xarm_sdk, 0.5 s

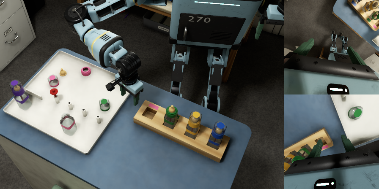R 406 -306 918, 0 0 -100, -59 -81 0, 62. L 273 207 1197, 0 0 -100, 0 -100 0, 110. Base. Camera 1186 -163 2019, -59 -7 -81, -12 99 0
right.set_servo_cartesian([406.0, -305.7, 917.9, 179.7, -0.1, -35.8])
right.set_gripper_position(478)
left.set_servo_cartesian([272.8, 206.7, 1196.5, 179.8, -0.1, 0.0])
left.set_gripper_position(850)
base.move(0.0, 0.0, 0.0)

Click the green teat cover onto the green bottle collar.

right.set_servo_cartesian([383.0, -405.3, 860.2, 179.6, -0.4, -23.0])
left.set_servo_cartesian([272.8, 206.5, 1196.7, 179.8, -0.2, 0.0])
